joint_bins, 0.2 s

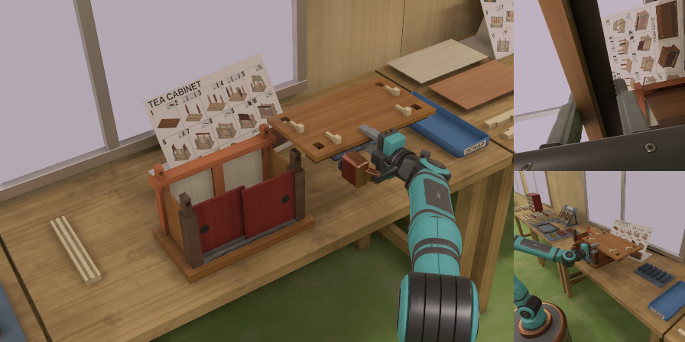R joints 34 -21 131 -70 -47 -28, 581 -161 1068, 98 17 1, 1 1 -100, 32. Base. Camera -668 596 2042, 75 -28 -59, -38 -92 -5

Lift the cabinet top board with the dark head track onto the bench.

144 139 130 127 109 119 0 128 128 128
